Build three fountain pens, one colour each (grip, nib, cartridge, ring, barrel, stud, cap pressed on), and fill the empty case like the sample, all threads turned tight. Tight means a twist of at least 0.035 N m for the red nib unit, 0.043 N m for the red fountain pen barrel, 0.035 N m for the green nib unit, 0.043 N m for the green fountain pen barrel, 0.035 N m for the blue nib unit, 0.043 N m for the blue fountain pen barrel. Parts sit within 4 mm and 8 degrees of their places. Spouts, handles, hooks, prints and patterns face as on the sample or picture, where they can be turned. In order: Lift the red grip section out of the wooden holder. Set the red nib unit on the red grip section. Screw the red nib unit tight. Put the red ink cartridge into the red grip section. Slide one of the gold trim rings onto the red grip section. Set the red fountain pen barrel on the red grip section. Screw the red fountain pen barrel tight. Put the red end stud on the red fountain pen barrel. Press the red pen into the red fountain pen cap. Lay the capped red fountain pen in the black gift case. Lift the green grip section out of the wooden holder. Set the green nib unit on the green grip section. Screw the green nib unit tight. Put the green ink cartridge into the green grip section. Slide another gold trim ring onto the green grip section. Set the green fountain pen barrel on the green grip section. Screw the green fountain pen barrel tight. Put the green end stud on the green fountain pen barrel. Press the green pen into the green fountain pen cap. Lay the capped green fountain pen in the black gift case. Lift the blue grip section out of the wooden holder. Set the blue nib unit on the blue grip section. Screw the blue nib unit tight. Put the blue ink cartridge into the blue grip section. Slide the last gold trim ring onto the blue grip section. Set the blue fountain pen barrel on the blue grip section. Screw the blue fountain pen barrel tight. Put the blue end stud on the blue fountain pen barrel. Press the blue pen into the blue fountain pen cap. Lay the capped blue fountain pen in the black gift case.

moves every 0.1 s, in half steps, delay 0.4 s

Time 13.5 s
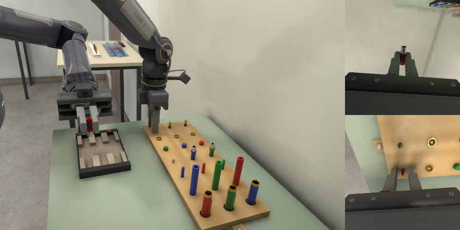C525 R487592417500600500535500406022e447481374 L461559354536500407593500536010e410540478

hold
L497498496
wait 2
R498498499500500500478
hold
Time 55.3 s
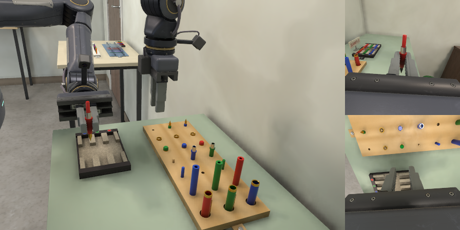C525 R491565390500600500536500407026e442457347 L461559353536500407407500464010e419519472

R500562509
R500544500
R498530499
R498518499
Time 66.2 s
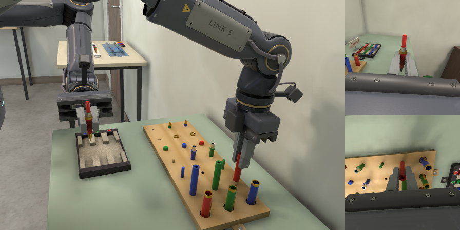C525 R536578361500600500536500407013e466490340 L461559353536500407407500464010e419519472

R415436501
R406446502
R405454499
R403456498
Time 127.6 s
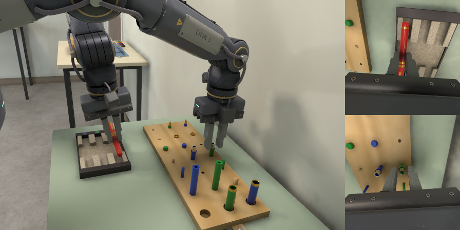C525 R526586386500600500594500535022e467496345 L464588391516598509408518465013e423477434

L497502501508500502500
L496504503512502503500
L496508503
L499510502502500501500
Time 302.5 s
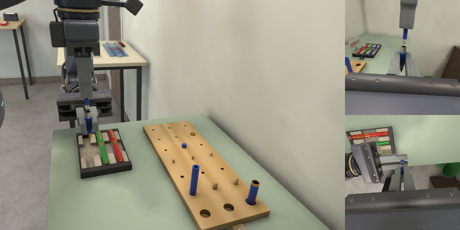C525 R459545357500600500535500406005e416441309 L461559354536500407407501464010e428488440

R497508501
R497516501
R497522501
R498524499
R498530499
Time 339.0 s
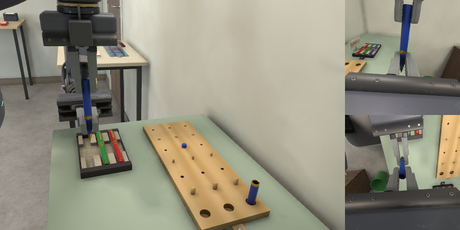C525 R459543357501600500598500521013e417442306 L461559354536500407407500464010e428488440

R499498502500616500500
R499500502502616501500
R497500501502616501500
R497498501500618500500
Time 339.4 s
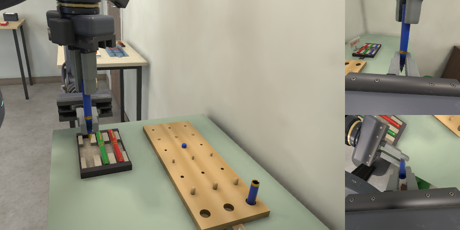C525 R459543357500600500577500436013e416441308 L461559354536500407407500464010e428488440

R497498501500616500500
R497500501500616500500
R498500499500618500500
R498500499500616500500
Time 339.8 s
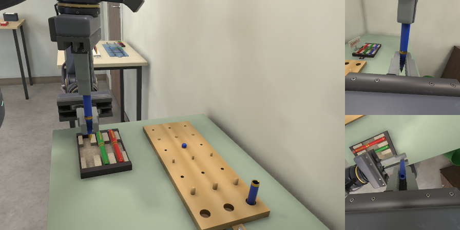C525 R459543357500600500499500400013e415441309 L461559354536500407407500464010e428488440

R498498499500620500500
R497498501500618500500
R497500501500614500500
R497500501500610500500
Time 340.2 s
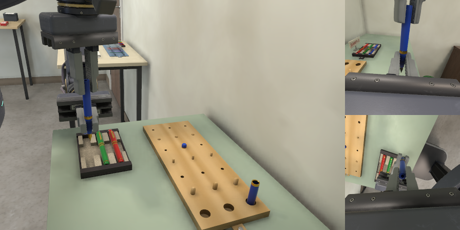C525 R459543357500600500422500437013e414440311 L461559354536500407407500464010e428488440

R497500501500570500500
R497498501500522500500
R497498501500504500500
hold
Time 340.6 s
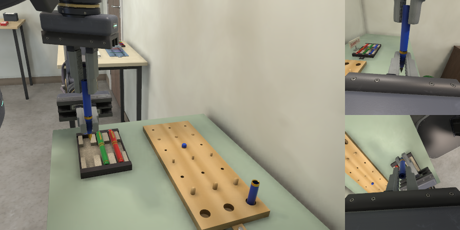C525 R459543357500600500402500521013e413439312 L461559354536500407407500464010e428488440

hold
R498500499500500500510
R498500499500500500506
hold
hold
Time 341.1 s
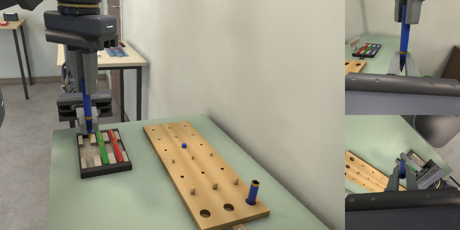C525 R459543357500600500409500540013e413439313 L461559354536500407407500464010e428488440

R497498501
hold
R497498501500492500500
R497498501500450500500
R497498501500406500500
R498500499500386500500
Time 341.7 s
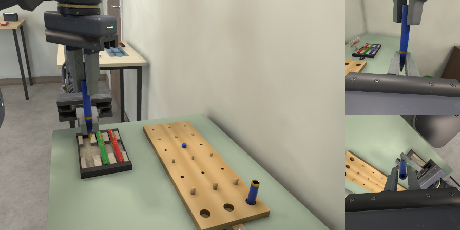C525 R459543357500600500409500540019e413439313 L461559354536500407407501464010e428488440

R498500499501382498500
R497498501500384500500
R497498501500382500500e510506489
R497498501500384500500
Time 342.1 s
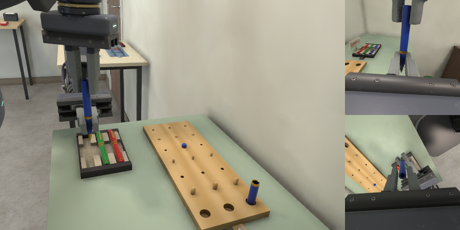C525 R459543357500600500400500505019e413439312 L461559354536500407407501464010e428488440

R498498499500380500500
R497498501500382500500
R497500501500382500500
R498500499500382500500
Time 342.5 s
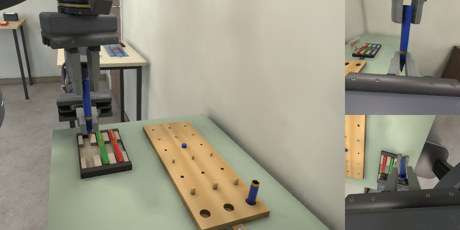C525 R459543357500600500433500426019e414440310 L461559354536500407407501464010e428488440

R498498499500382500500
R497498501500382500500
R497500501500384500500
R497500501500384500500
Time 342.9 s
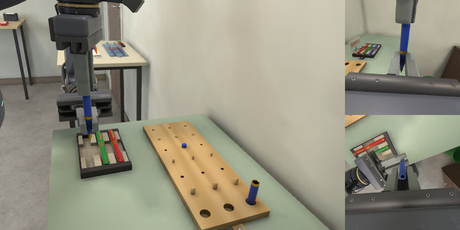C525 R459543357500600500517500401019e415441309 L461559354536500407407501464010e428488440

R497498501501382498500
R497498501501384498500
R498498499500384500500
R498498499500382500500
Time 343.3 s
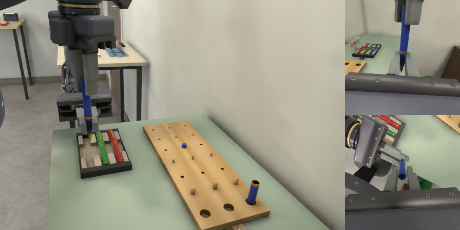C525 R459543357500600500587500451019e416442307 L461559354536500407407501464010e428488440

R497498501500384500500
R497500501500384500500
R497500501501384498500
R497498501501384498500e511508487
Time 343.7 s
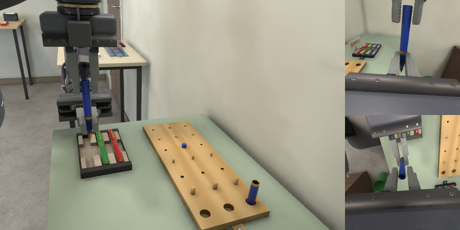C525 R459543357500600500593500538019e417442306 L461559354536500407407501464010e428488440

R497498501500380500500
R498498499500384500500
R497498501500390500500
R497498501501434498500
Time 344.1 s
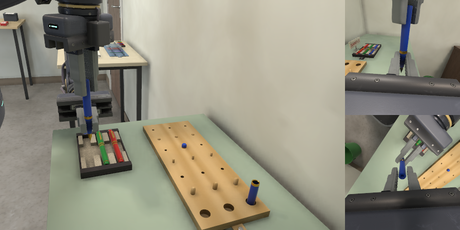C525 R459543357500600500530500595019e418443304 L461559354536500407407501464010e428488440

R497500501501474498500
hold
hold
R500498500500502500495
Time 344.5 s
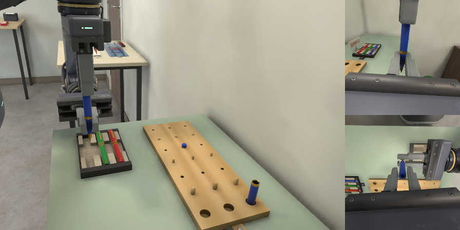C525 R459543357500600500447500585019e420445302 L461559354536500407407501464010e428488440

hold
hold
hold
R497498501500500500495
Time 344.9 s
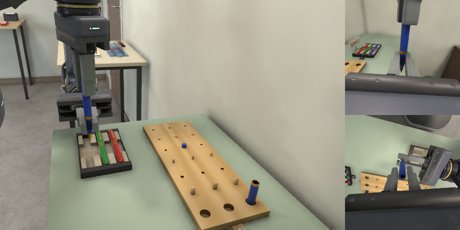C525 R459543357500600500437500578019e420445301 L461559354536500407407501464010e428488440

hold
R497498501500508500500
R497498501500548500500
R497498501500594500500
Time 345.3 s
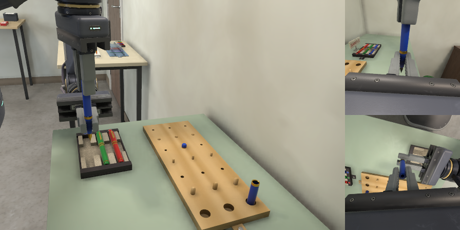C525 R460543357500600500438500578014e420445301 L461559354536500407407501464010e428488440

R497498501500614500500
R497500501500616500500
R497500501500616500500
R497498501500616500500
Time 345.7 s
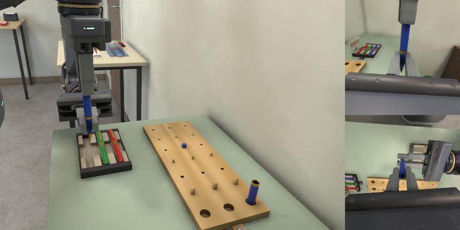C525 R460543357500600500460500592013e420445302 L461559354536500407407501464010e428488440

R497498501500616500500
R497498501500618500500
R497498501500618500500
R497500501500616500500
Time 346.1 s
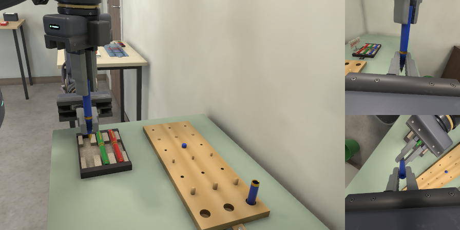C525 R460543357500600500546500589013e418443304 L461559354536500407407500464010e428488440

R497500501500618500500
R497498501500616500500
R497498501500616500500
R497498501500616500500
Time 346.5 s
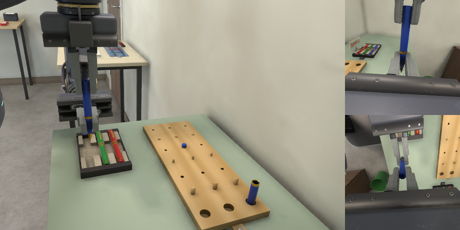C525 R459543357500600500598500520013e417442306 L461559354536500407407500464010e428488440

R499500502500618500500
R499500502500616500500
R499498502501618498500
R497498501501620498500
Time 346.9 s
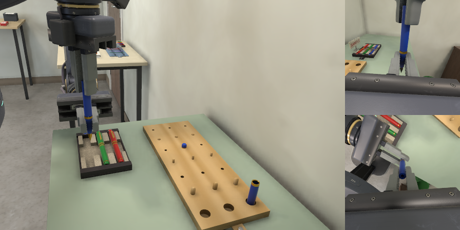C525 R459543357500600500577500437013e416441308 L461559354536500407407500464010e428488440

R498498499500616500500
R500500500500618500500
R500500500500618500500
R497498501501616498500
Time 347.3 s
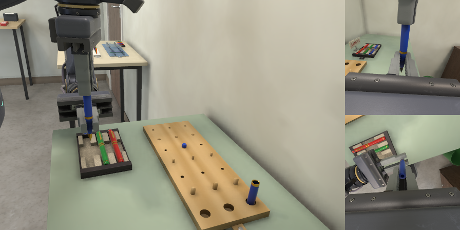C525 R459543357500600500500500400013e415441309 L461559354536500407407500464010e428488440

R497498501501620498500
R497498501500618500500
R497500501500618500500
R498500499500610500500e501500503
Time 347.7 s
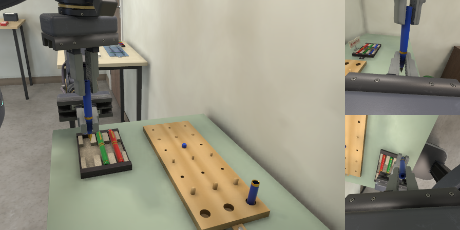C525 R459543357500600500422500437013e414440311 L461559354536500407407500464010e428488440

R498498499500570500500
R498498499500524500500
hold
hold
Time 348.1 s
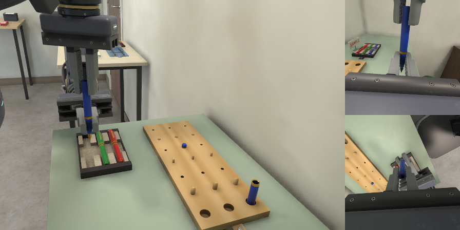C525 R459543357500600500402500521014e413439313 L461559354535500406406500465010e428488440

R499500502500524500500
R497500501500546500500
R497498501500534500500
R498498499
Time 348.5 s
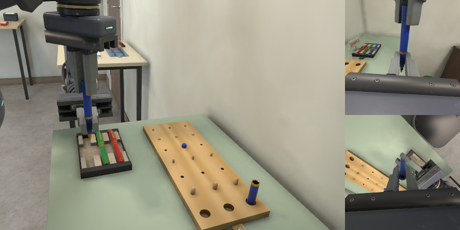C525 R459543357500600500408500540013e413439312 L461559354535500406406500465010e428488440

hold
hold
R497498501500500500513
hold
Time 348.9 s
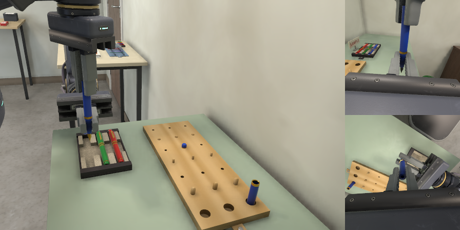C525 R459543357500600500419500559013e413439313 L460559354535500406406500465010e428488440

hold
hold
hold
R498500499
R498494499
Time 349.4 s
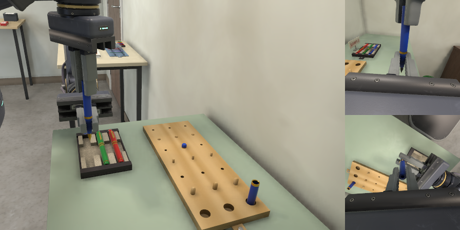C525 R459543357500600501419500559021e413439313 L461559354535500406406500465010e428488440

R497484501
R497468501
R497452501498498499500
R502448505498486499500
R510454511500470500500
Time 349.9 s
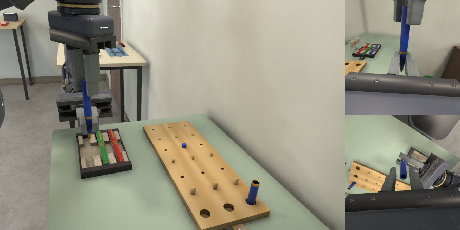C525 R460542357500600501419500559026e412439313 L461559354536500407407501464010e428488440

R529468523499452502500
R550484539500432500500
R564506553500418500500
R567528554500414500500
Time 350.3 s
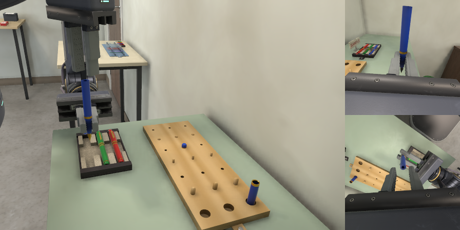C525 R460533358501600500415500553026e409439310 L460559354536500407407501464010e428488440

R566548552500412500500
R559564548501412498500
R554572544501410498500e580548536
R553574543501410498500
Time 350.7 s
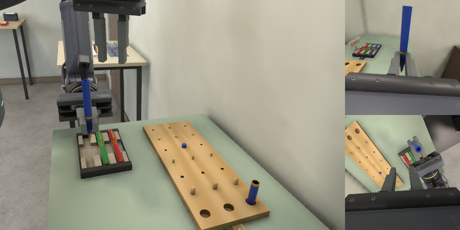C525 R472531367500600500400500502026e417440317 L461559354536500407407501464010e428488440

R553574543501410498500
R553572543501412498500
R553572543500412500500
R553574543500410500500
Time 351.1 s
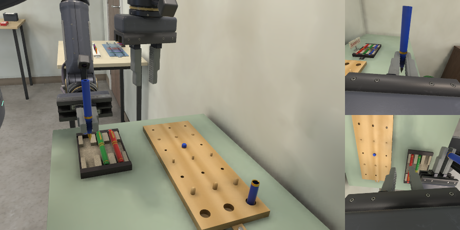C525 R486546377500600500421499439026e435448327 L461559354536500407407501464010e428488440

R552572540501416498500
R552576540501422498500
R542576533501438498500
R525580523501456498500e534576521
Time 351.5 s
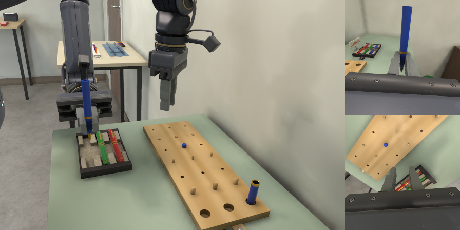C525 R498562386499600499476499403026e451463335 L461559354536500407407501464010e428488440

R513570511501476498500
R505554504501490498500
R500540500
R497526501
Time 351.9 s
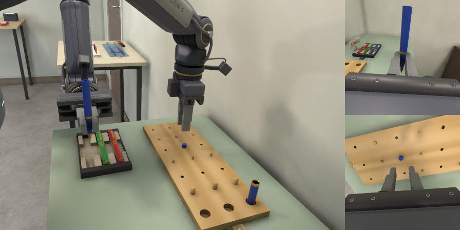C525 R508579394500600500529500404026e462481342 L461559354536500407407501464010e428488440

R497514501
R497506501
R498500499
hold
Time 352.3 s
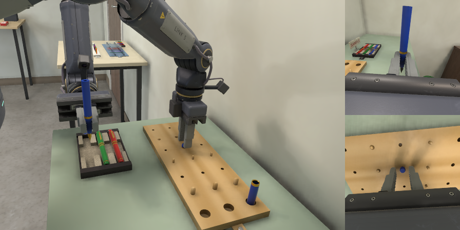C525 R509591395500600500536500407026e465491344 L461559354536500407407501464010e428488440

hold
hold
R497498501500500500474
hold
hold
R498498499
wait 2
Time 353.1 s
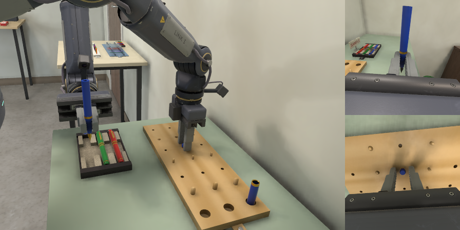C525 R509593395500600500536500407026e466492345 L461559354536500407407501464010e428488440

R497496501
R498488499
R498474499
R497450501
R495430497
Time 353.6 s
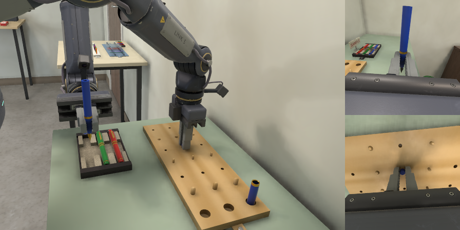C525 R509593395500600500536500407012e466492345 L461559354536500407407501464010e428488440

R482416487
R468412474
R455414461
R443420453
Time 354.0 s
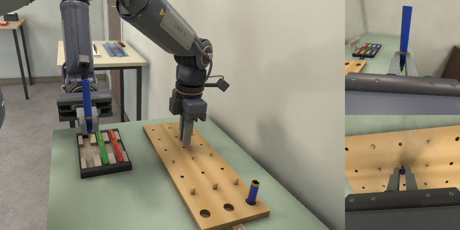C525 R509587395500600500536500407012e465488344 L461559354536500407407501464010e428488440

R438426448e458434440
R437428446
R437428446
R436428447
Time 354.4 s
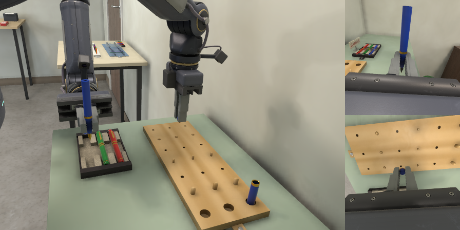C525 R503568390501600500536500407012e458473336 L461559354535500407407501465010e428488440

R436428447
R436430447
R433432446
R432438448
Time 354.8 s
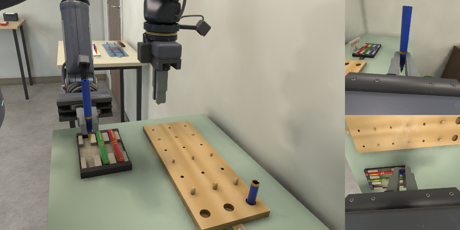C525 R490552378501600500536500407012e446458323 L461559354536500407407501464010e428488440

R433452455
R438468464
R446490474
R457508484
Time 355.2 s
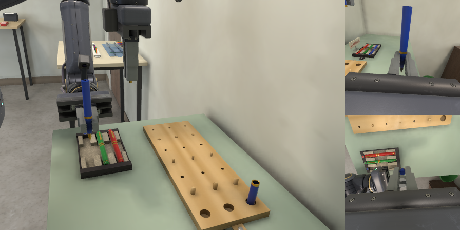C525 R476537367501600500536500407012e429446312 L461559354536500407407501464010e428488440

R475518492
R488520497
R496512500
hold
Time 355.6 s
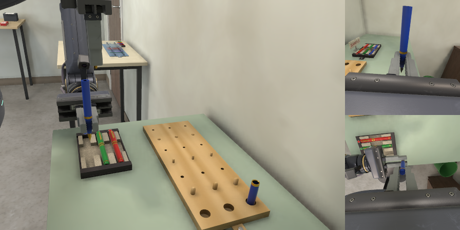C525 R463530358501600500536500407012e413441305 L460559354536500407407501464010e428488440

hold
R499500502
R499502502
R497510501
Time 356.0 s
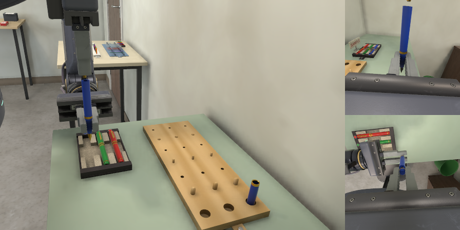C525 R459534357500600500536500407012e412441305 L461559354536500407407501464010e428488440

R497518501
R497524501
R497526501
R496528500
R496530498
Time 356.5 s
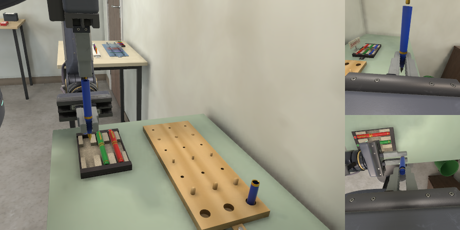C525 R459535357500600500536500407012e413441305 L461559354536500407407501464010e428488440

R496528498
hold
hold
R495516497
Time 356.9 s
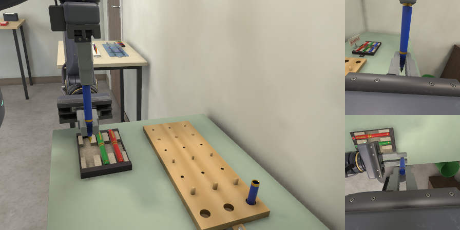C525 R460539358501600500536500407012e415442305 L460561354536502407407500464010e428489440

R495508497
R496498500
R496488500
R496488500
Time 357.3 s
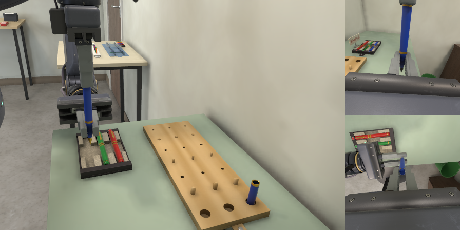C525 R460539358501600500536500407012e416442306 L460562354536502407407499464010e429489440

R496490500
R497492501
hold
hold
